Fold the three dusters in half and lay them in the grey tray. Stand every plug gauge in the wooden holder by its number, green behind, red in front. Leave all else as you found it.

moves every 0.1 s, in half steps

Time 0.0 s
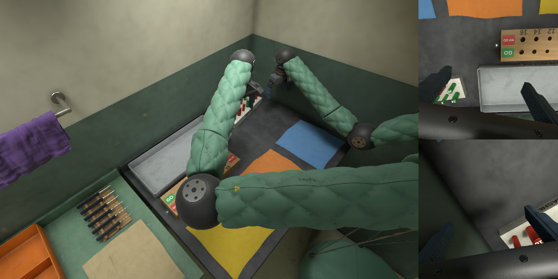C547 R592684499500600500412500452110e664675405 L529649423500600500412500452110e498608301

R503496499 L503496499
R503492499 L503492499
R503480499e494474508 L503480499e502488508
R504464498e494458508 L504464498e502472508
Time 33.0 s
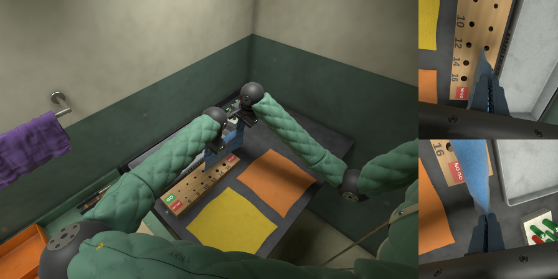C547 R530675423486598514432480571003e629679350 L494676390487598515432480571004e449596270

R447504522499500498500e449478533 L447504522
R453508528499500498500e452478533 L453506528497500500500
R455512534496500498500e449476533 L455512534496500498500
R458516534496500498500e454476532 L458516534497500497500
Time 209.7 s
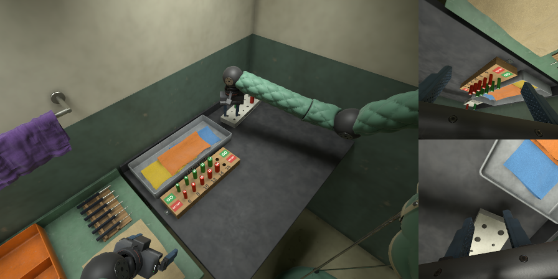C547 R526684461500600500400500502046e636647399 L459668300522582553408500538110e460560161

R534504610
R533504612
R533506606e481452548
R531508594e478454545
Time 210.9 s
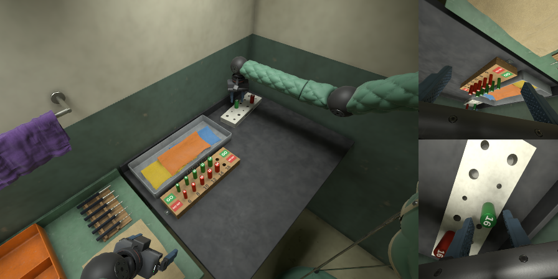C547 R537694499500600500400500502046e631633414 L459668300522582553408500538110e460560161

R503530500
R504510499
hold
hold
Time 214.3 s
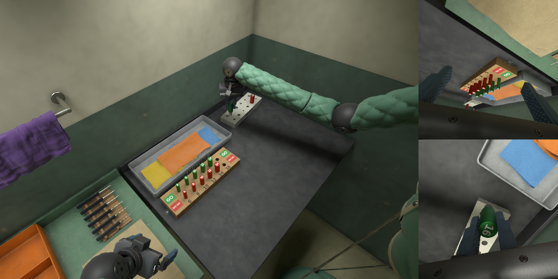C547 R525676464500600500400500502024e634645402 L459669300522582553408501538110e460560161

R458504402e469520464
R465506404e474518464
R473508399
R479510394
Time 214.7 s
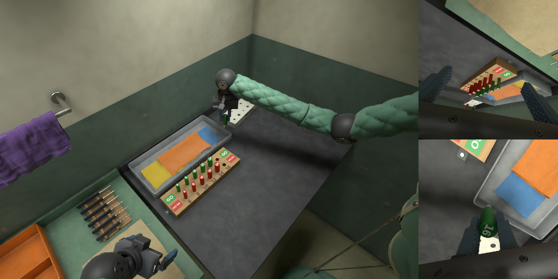C547 R516679440500600500400500502024e631650394 L459668300522582553408500538110e460560161

R487514390
R491516392
R491522397
R486524404
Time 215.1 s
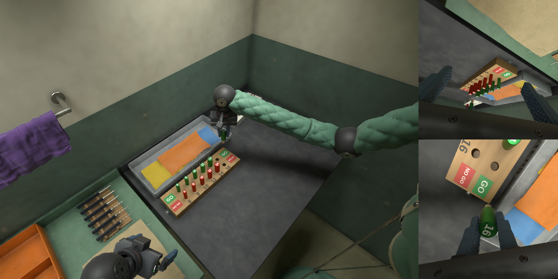C547 R513683419499600500400499502024e631657382 L459668300522582553408500538110e460560162

R477524422
R475526437e474508473
R471526451
R474526461
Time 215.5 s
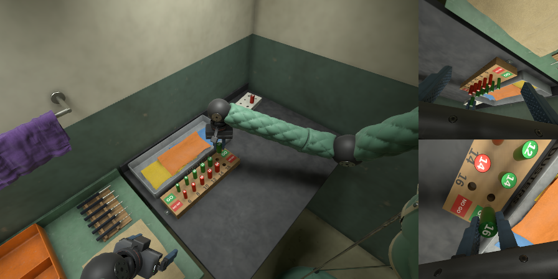C547 R507689406500600500400500502024e628660375 L459669300522582553408501538110e460560162

R483516475
hold
hold
hold
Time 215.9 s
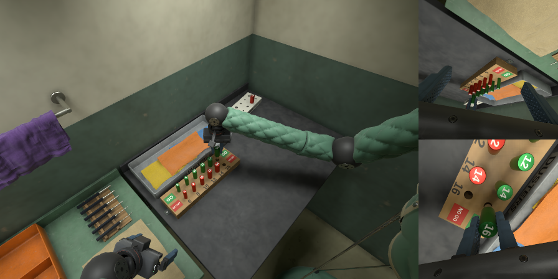C547 R506691404500600500400500502024e627660373 L459668300522582553408500538110e460560162

R503498500
hold
hold
R501498502
hold
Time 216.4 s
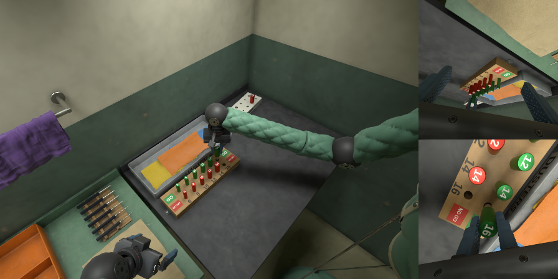C547 R506691404500600500400500502024e627660373 L459669300522582553408500538110e460560162

hold
hold
R504500499
R506504498
R504506499
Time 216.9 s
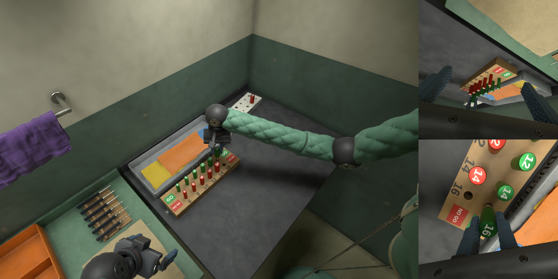C547 R506692404500600500400500502024e627660373 L459668300522582553408500538110e460560162

R503506500
R502506499
R502508499
R503512500
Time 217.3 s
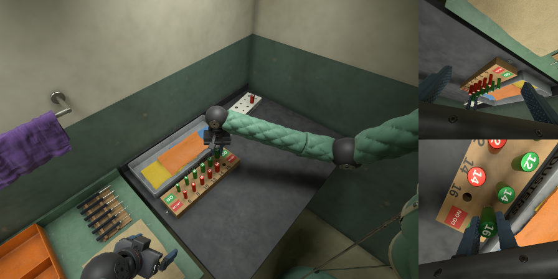C547 R506694404500600500400500502024e627661373 L459668300522582553408500538110e460560162

R503514500
R504518499
R504518499
R503512500
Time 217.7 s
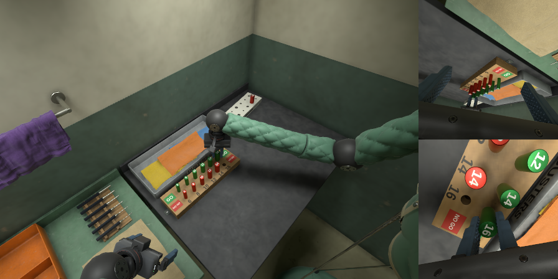C547 R506698404500600500400500502024e628661372 L459668300522582553408500538110e460560162

hold
hold
hold
R503500500500500500522
hold
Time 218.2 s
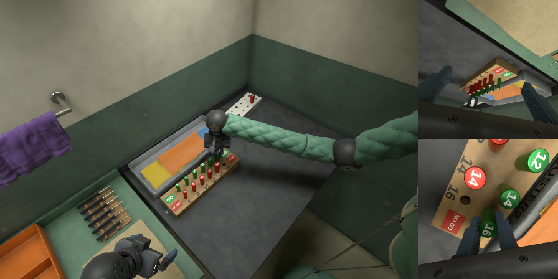C547 R506699404500600500400500502024e627661372 L459668300522582553408500538110e460560162

hold
R503498500
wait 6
R503496500
hold
hold
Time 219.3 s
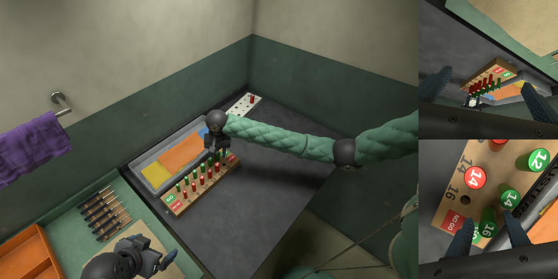C547 R506699404500600500400500502046e628661372 L459668300522582553408500538110e460560162

hold
R503476500
R503456500
R502444499
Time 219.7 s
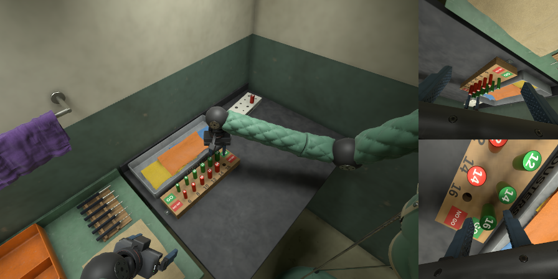C547 R506695404500600500400500502046e627661372 L459668300522582553408501538110e460560162

R502448499
R503468500
R503486500
hold
hold
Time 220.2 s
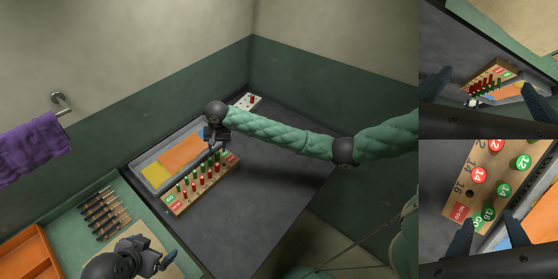C547 R506688404500600500400500502046e626660373 L459668300522582553408501538110e460560162

R523492539e505488527
R543486577e521484545
R554484599e526482552
R553486595e522482547
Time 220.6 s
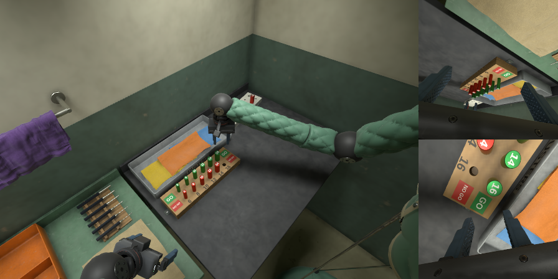C547 R512687416500600500400500502046e631658380 L459669300522582553408501538110e460560162

R553486595e522480547
R550488592e519478544
R549490590e518478542
R550492589e518476542
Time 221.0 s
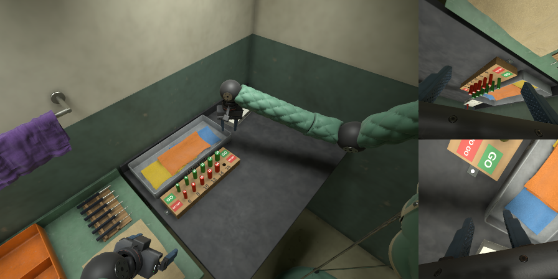C547 R522685435500600499400500502046e637655389 L459668300522582553408500538110e460560161

R553494592
R549494587
R549494590
R549496587
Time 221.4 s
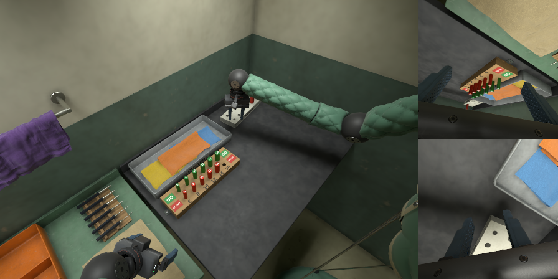C547 R532684454500600499400500502046e643650397 L459668300522582553408500538110e460560162

R549496587
R549498590
R552500597
R556502602
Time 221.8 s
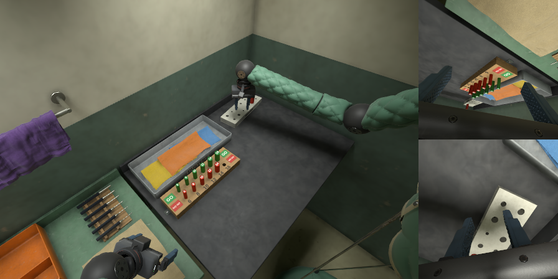C547 R541684473500600499400500502046e647646404 L459668300522582553408500538110e460560161

R559504605
R558504604e501460547
R556506599
R550506592
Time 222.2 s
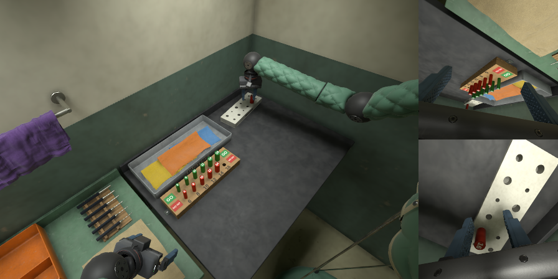C547 R553686494500600499400500502046e649638412 L459669300522582553408500538110e460560161

R543510577
R536510564
R527514543
R518516527
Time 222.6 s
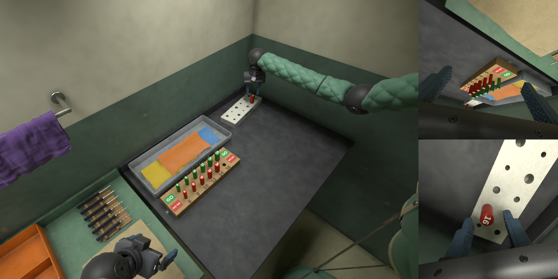C547 R559688507500600499400500502046e649634417 L459668300522582553408500538110e460560161

R510524512
R505532503
R502542499
R502546499
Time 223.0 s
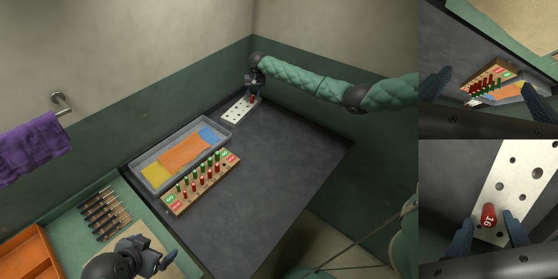C547 R561695510500600499400500502046e647634417 L459668300522582553408500538110e460560161

R502532499
hold
R503498500
hold
R504498499500500500494
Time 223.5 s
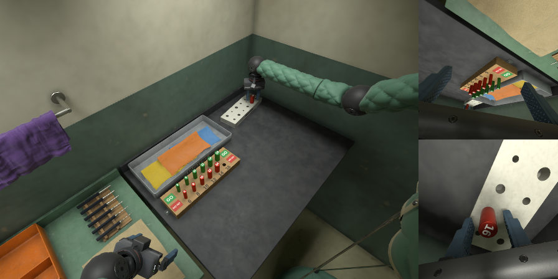C547 R561700510500600500400500502046e646634416 L459668300522582553408500538110e460560161

hold
hold
R502498499500500500494
hold
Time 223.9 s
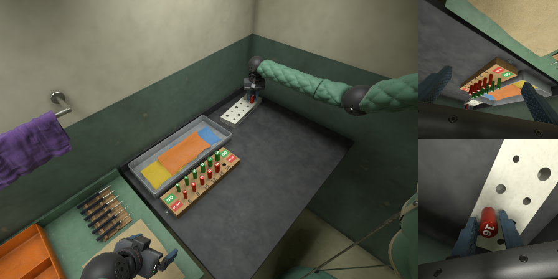C547 R561700510500600500400500502034e646634416 L459668300522582553408500538110e460560161

R503496500501500502494
hold
R504498499500500500494
hold
